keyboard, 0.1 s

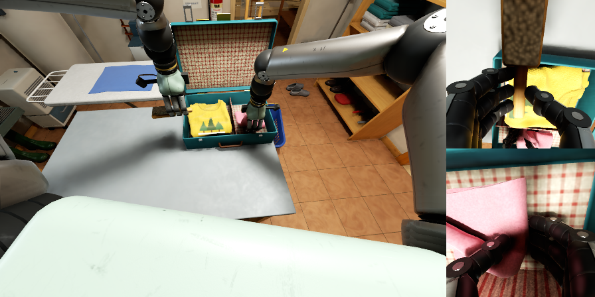R 130 536 463, 0 99 10, 11 10 -99, 22, tips 0 -22 145, 23 19 147, 0 18 147, -23 18 147. L -157 383 407, -1 100 -1, -13 0 99, 11, tips 0 14 144, 23 -16 146, 0 -15 146, -23 -14 147. Base. Head 8 58. Camera 575, 0 85 53, 100 0 0

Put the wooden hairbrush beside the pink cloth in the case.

R> r1 s2 k1 L> x11
